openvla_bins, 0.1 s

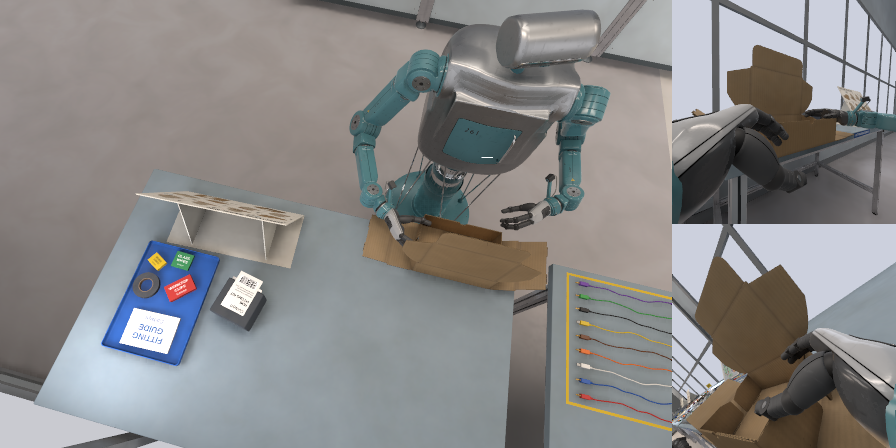R 282 36 1205, 97 26 0, -23 85 -48, 75, tips 20 3 125, 21 92 126, 6 95 125. L 569 -25 1280, -86 10 50, 38 -52 76, 56, tips 15 -11 124, 21 -82 125, 4 -82 125. Base. Camera 2056, 3 -39 -92

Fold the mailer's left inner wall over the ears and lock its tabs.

128 128 128 128 128 128 203 128 128 128 128 128 128 128 128 128 138 132 130 138 110 120 146 128 128 128 128 128 128 128 128 128 128 128 128
